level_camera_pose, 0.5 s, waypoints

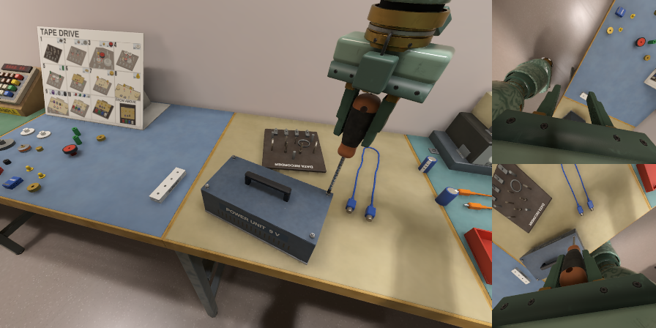R 163 180 264, -1 100 0, 74 1 -67, 32. L -360 131 235, 0 100 0, 0 0 100, 50. Base. Head 0 43. Camera 1255, 0 68 73, 100 0 0
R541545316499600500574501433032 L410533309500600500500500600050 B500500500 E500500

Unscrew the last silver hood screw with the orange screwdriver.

R541546316499600500592501540000
